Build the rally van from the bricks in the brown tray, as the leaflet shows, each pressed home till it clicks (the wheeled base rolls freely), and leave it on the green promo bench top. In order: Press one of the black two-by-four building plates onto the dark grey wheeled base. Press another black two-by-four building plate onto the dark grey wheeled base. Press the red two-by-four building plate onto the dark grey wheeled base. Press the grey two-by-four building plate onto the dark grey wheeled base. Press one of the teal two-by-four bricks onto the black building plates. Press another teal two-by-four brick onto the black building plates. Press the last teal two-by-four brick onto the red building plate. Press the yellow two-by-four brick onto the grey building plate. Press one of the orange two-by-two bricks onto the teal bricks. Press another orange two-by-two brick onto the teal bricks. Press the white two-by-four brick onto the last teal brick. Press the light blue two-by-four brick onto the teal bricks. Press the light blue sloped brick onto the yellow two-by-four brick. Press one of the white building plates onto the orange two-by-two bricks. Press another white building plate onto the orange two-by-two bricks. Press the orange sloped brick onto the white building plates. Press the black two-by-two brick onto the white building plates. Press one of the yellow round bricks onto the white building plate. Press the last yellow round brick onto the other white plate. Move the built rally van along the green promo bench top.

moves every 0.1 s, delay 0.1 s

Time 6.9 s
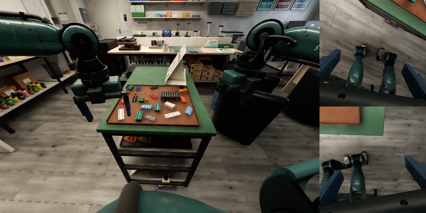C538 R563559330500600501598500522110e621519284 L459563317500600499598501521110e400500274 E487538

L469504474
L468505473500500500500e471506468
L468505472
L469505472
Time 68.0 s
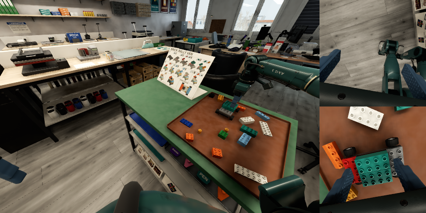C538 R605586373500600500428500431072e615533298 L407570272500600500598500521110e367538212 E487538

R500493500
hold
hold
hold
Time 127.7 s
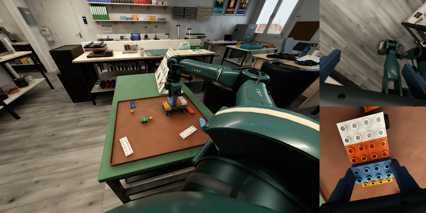C537 R519588384499600499526500403062e580540340 L400570217500600500572500569110e396538145 E456537

R501502500
R500503500
R500504500
R500507500499500500500
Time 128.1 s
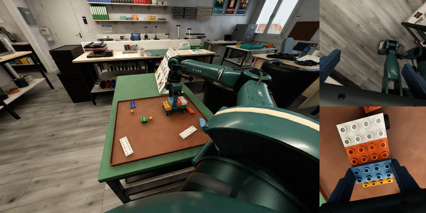C537 R519589384498600500525501403062e581540340 L400570217500600500572500569110e396538145 E456537

R500511500
R501515500
R502519500499500499500
R502518500
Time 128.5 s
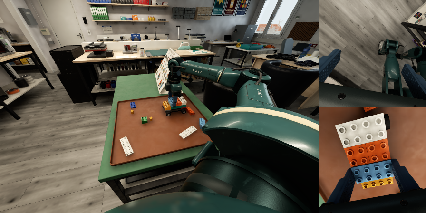C537 R519590385498600500525501403062e581541340 L400571218500600501572500569110e396538146 E456537

hold
hold
hold
R503509500
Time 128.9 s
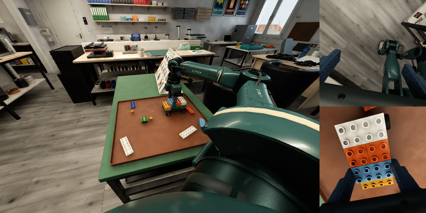C537 R519590385497600500525501403062e580541341 L400571218500600501572499569110e396538146 E456537

R502502500499500499510
R502500500
hold
hold
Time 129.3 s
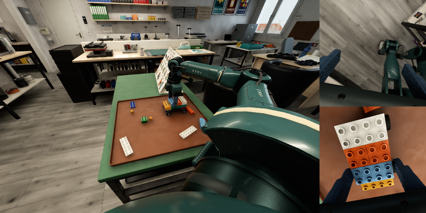C537 R519590384498600499525500403072e581541339 L400570217500600500572500569110e396538145 E456537

R500498500
R500491501
R500481500
R505471495501502500500
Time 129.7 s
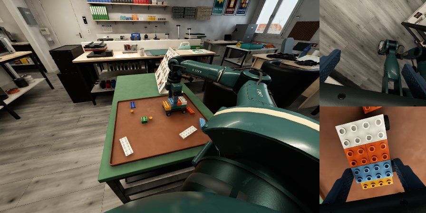C537 R519589384498600499525500403072e580540340 L400570217500600500572500569110e396538145 E456537

R513468489501505500500
R526482479500509500500
R537502470499513499500
R543513465499515499500
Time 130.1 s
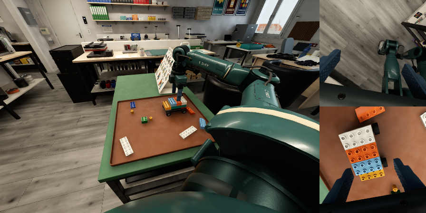C537 R525578379498600501518501402072e586539336 L400570217500600500572500569110e396538145 E456537

R544515464499515500500
R543514465499515500500e536505455 Le500500500
R541515466499515499500
R536519470500513499500
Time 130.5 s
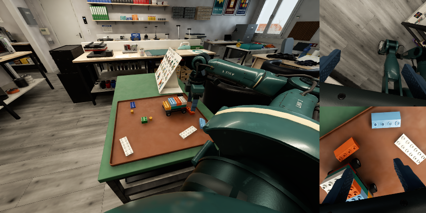C537 R544583364499600500495500400072e603540318 L400570217500600500572500569110e396538145 E456537

R529522476500510500500
R517522486499505500500
R506519495
R500512500
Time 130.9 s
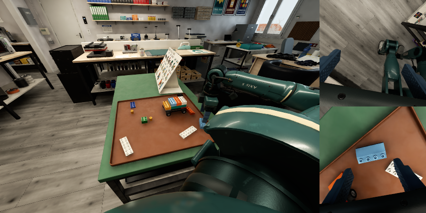C537 R556592354500600500480500402072e611541302 L400570218500600500572500569110e396538145 E456537

hold
hold
hold
R504504501e502503497
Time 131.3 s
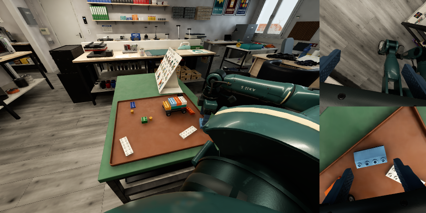C537 R556595354500600500481500402072e611540302 L400570217500600500572500569110e396538145 E456537

R508510501e503503495
R506514501e502502497
R502516501
R501516500
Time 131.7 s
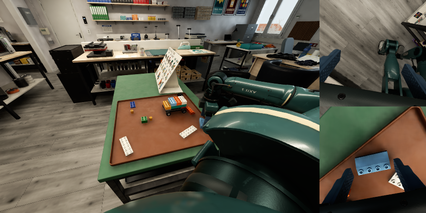C537 R558599354500600500481500402072e611540301 L400570217500600500572500569110e396538145 E456537

R500514499
R500508499
R500503500
hold
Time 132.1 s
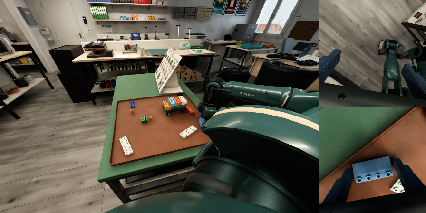C537 R559604354500600500481500402072e611540301 L400570217500600500572500569110e396538145 E456537

R500500500500500500460
R500500500500500500460
R500500500500500500460
R500500500500500500460
R500500500500500500490
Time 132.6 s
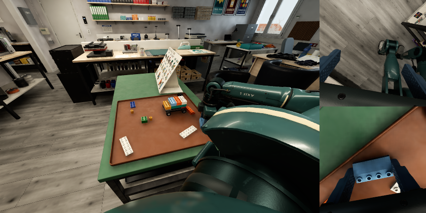C537 R559604354500600500481500402063e611540301 L400570217500600500572500569110e396538145 E456537

R500500500500500500490
R500500500500500500490
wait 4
R500489500
R499477501500501500500
R497463502500505500500e499503502
R493456504500510500500e497503509
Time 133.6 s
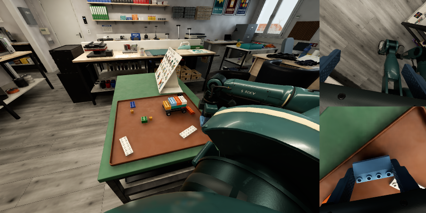C537 R559599354500600500480500402062e612540301 L400570217500600500572500569110e396538145 E456537

R487463508500520500500e493500518
R482477511500530499500e490499524
R479488513500534499500e487499526
R478494513500535500500e487499525
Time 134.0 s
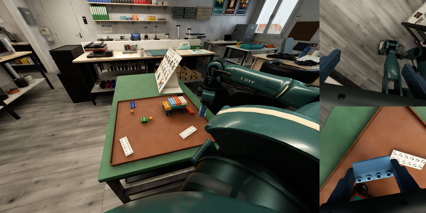C537 R554585357500600500453500412062e609541307 L400571217500600500572500569110e396538145 E456537

R479497512500535500500
R479498512500534500500
R479498512501534500500
R479498513501534500500
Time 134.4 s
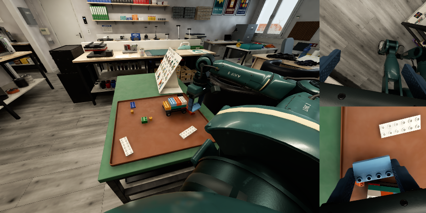C537 R544583363500600500415500447062e603540317 L400571217500600500572500569110e396538145 E456537

R479497513500535500500
R479497512500535500500
R479497512501534500500
R479498512501534500500
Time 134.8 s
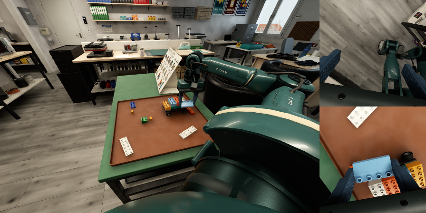C537 R535581368500600500400500496062e596540326 L400571217500600500572500569110e396538145 E456537

R479498512500535500500
R479497513500535500500
R479497513500534500500
R480498512501534499500
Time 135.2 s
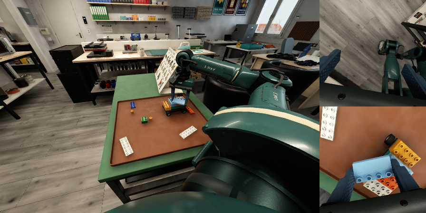C537 R526580373500600500411500546062e588540334 L400571217500600500572500569110e396538145 E456537

R480498512501535499500
R479497512501534500500e480496513 Le499500500
R480497512500532500500
R482498511500529500500
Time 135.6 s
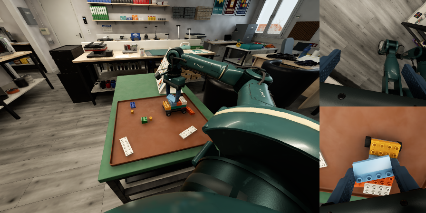C537 R517579379500600500445500583062e580539340 L400571217500600500572500569110e396538145 E456537

R488506507501520500500
R494512504501511501500
R498510501500505501500
hold
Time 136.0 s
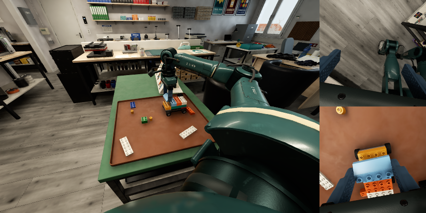C537 R511581382500600500473500596062e575539343 L400571217500600500572500569110e396538145 E456537

hold
hold
R500503500
R500506500
R500510500
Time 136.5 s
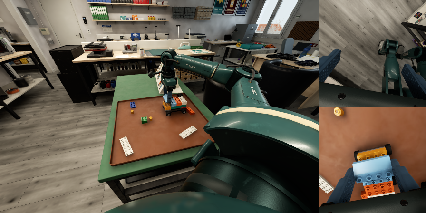C537 R511583382500600500475500597062e575540343 L400570217500600500572500569110e396538145 E456537

R500512500
R501511500
R501507500
R501506500
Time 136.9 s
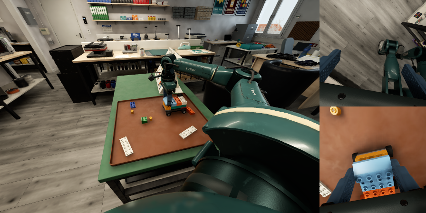C537 R511587382500600500475500597062e575540343 L400570217500600500572500569110e396538145 E456537

R500506500
R500508500
R500510500500500499500
R501515500499500499500
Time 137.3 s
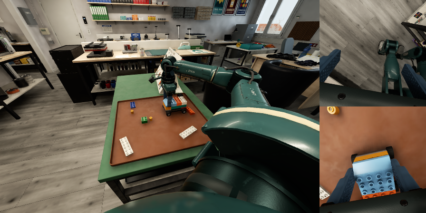C537 R511589382499600500475500597062e576541343 L400571218500600500572500569110e396538145 E456537

R501519500
R502517500
hold
hold
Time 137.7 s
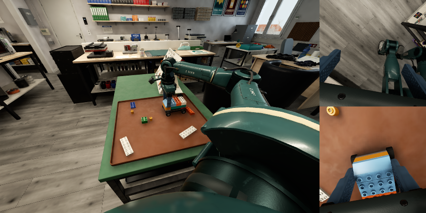C537 R511590383499600501475499597062e575541344 L400571218500600501572499569110e396538146 E456537

hold
R503509500
R502502500499500499510
R502500500
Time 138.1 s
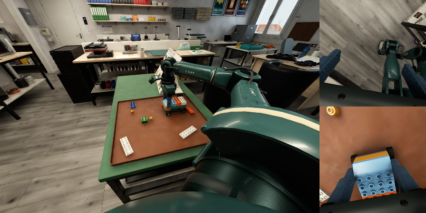C537 R511590383499600501475499597062e576541343 L400571218500600500572500569110e396538146 E456537

R500499500500500499500
hold
R500498500
R500491500
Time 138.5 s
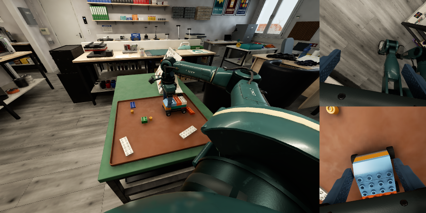C537 R511590382500600500475500597072e575541343 L400570217500600500572500569110e396538145 E456537

R500481499
R503471495500498500500
R508468488500496500463
R516483473500493500500
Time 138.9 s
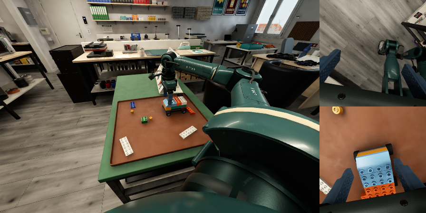C537 R512583381500600500474500597072e576540342 L400570217500600500572500569110e396538145 E456537

R524504460499490500500
R528515455499489500500
R528518454499488500500
R528518454499488500500
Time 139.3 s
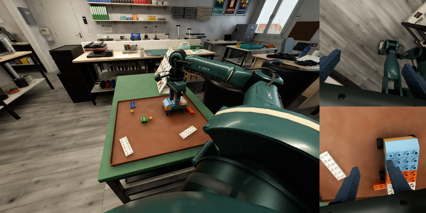C537 R521581366500600501461499592043e588540334 L400570217500600500572500569110e396538145 E456537

R528518454499488501500e534500464
R525517458499489501500e529501464
R521516464499491500500e523501468
R514516477499495500500
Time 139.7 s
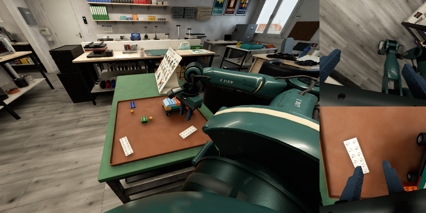C537 R533589347500600501446499584035e602540319 L400570217500600500572500569110e396538145 E456537

R506516490499498500500
R502511497
hold
hold
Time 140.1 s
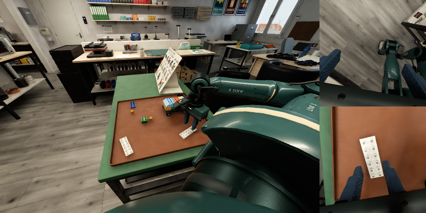C537 R536595341500600500442500581035e606539312 L400571217500600500572500569110e396538145 E456537

hold
R500510501
R501520501
R501523500500499500500
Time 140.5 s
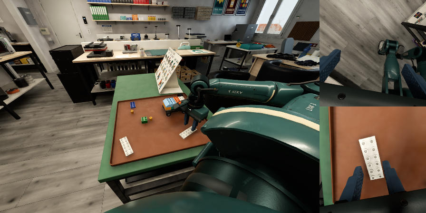C537 R537598341500600500442500581035e606539313 L400571217500600500572500569110e396538145 E456537

R501519500
R500511500
hold
R500500500
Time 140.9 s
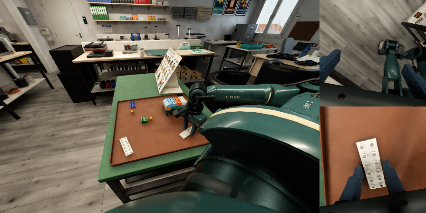C537 R537604341500600500441500581035e606539313 L400571217500600500572500569110e396538145 E456537

R500500500500500500465
hold
hold
hold
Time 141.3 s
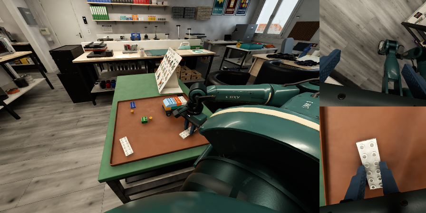C537 R537604341500600500441500581025e606539313 L400571217500600500572500569110e396538145 E456537

hold
hold
R500490500
R500480502500501500500
R498470510500503500500
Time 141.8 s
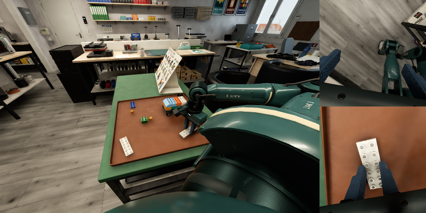C537 R537601341500600500441500581024e606539313 L400571217500600500572500569110e396538145 E456537

R495465522500505500500
R491469537500508500500
R489475548500510500500
R488478553500511499500
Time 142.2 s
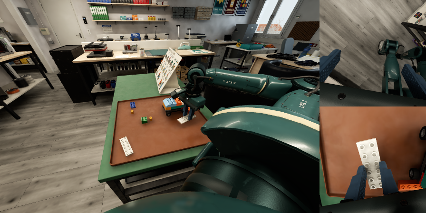C537 R534588353500600500449500586024e603539318 L400571218500600500572500569110e396538145 E456537

R488478554501512499500
R488478554501512499500
R489479553501511500500
R489486548501510500500
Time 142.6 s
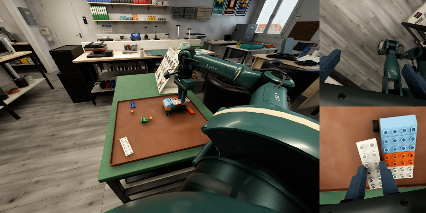C537 R529578376500600499465501594024e590540332 L400571217500600500572500569110e396538145 E456537

R491495541502509499500e474496519 Le500500500
R495507524502506499500
R499514509
R501513502
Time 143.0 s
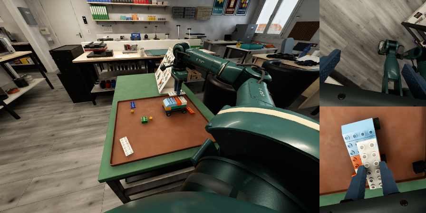C537 R526578390500600500475500597024e580539340 L400571217500600500572500569110e397538145 E456537

hold
hold
hold
R500504499499499501500
R500508499
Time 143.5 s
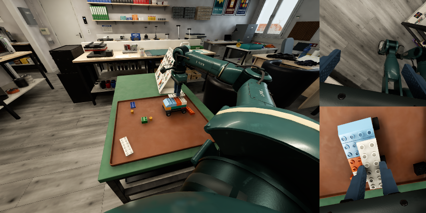C537 R526580390500600500475500597024e580539340 L400571217500600500572500569110e396538145 E456537

R500509500
R500507500
R500505500
R500506500
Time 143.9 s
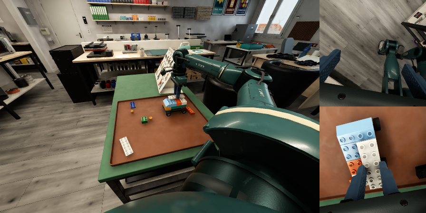C537 R526583390499600499474500597024e581540339 L400571217500600500572500569110e396538145 E456537

R500510500
R500514500
R501521500499500499500
R502526500
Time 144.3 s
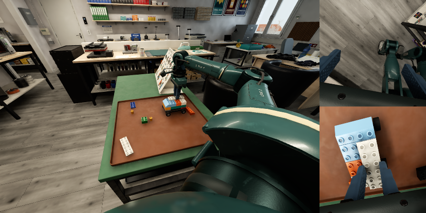C537 R525584390498600500474499597024e581540340 L400571218500600501572500569110e396538146 E456537

R503525500497499499500
hold
hold
hold
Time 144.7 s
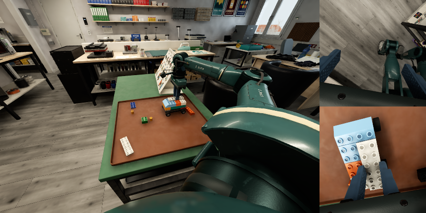C537 R525586391498600500474499597024e581541341 L400571218500600501572499569110e397538146 E456537

R503523500498500498500
R503517500
R503506500499500498500
R503501500499500499510
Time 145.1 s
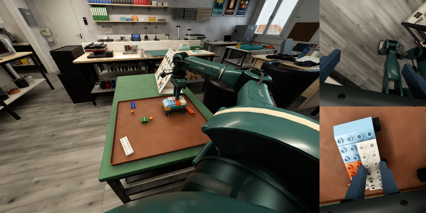C537 R525586391498600500474499597024e581541340 L400571218500600501572499569110e397538146 E456537

R501500500499500499509
hold
hold
R500495500
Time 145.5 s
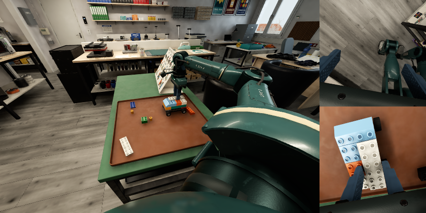C537 R526585390499600499474501597033e581540339 L400570217500600500572500569110e396538145 E456537

R500485500500499500500
R495481496501493500540
R488487488500482500540
R483495481500473500540
